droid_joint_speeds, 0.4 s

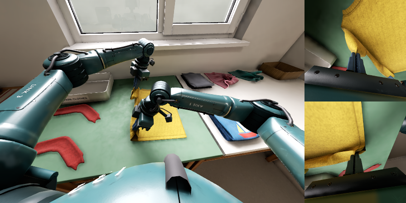R joints 75 10 -83 103 -98 70 -13, 343 130 57, -9 47 -88, -97 -22 -1, 2. L joints 93 19 -91 61 82 -106 -4, 570 189 109, -8 30 -95, -70 -70 -16, 2. Torso joints 286. Base. Head 10 43. Camera 111 15 439, 72 13 -68, 17 -99 0

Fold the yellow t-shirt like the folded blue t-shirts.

[-0.13, 0.22, 0.07, 0.11, 0.03, -0.17, -0.17, 0.96, -0.03, -0.20, -0.05, -0.06, -0.14, 0.06, 0.16, 0.97, 0.000, 0.000, 0.000, 0.000, 0.00, 0.00]
